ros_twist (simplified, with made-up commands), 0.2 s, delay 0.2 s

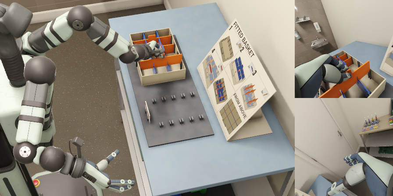R 315 -454 365, 92 30 -26, 20 -92 -34, 81, tips 13 -10 103, 18 89 104, 3 90 105, -11 90 102. L 624 199 125, 57 -2 -82, -19 -98 -11, 0, tips 13 -31 105, 18 -44 106, 4 -44 105, -11 -39 103. Base. Camera 226 -1112 1432, 16 63 -76, 96 -27 -2

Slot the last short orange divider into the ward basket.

right_twist: {linear: {x: 0.000, y: 0.000, z: 0.000}, angular: {x: 0.00, y: 0.00, z: 0.00}}
right_gripper: {position: 0.081}
right_thumb: {thumb_x: 0.000, thumb_y: 0.000, thumb_z: 0.000}
right_index: {index_x: 0.000, index_y: 0.000, index_z: 0.000}
right_middle: {middle_x: 0.000, middle_y: 0.000, middle_z: 0.000}
right_ring: {ring_x: 0.000, ring_y: 0.000, ring_z: 0.000}
left_twist: {linear: {x: 0.001, y: 0.002, z: -0.081}, angular: {x: -0.01, y: 0.02, z: 0.00}}
left_gripper: {position: 0.000}
left_thumb: {thumb_x: 0.000, thumb_y: 0.000, thumb_z: 0.000}
left_index: {index_x: 0.000, index_y: 0.000, index_z: 0.000}
left_middle: {middle_x: 0.000, middle_y: 0.000, middle_z: 0.000}
left_ring: {ring_x: 0.000, ring_y: 0.000, ring_z: 0.000}
cmd_vel: {linear: {x: 0.000, y: 0.000}, angular: {z: 0.00}}
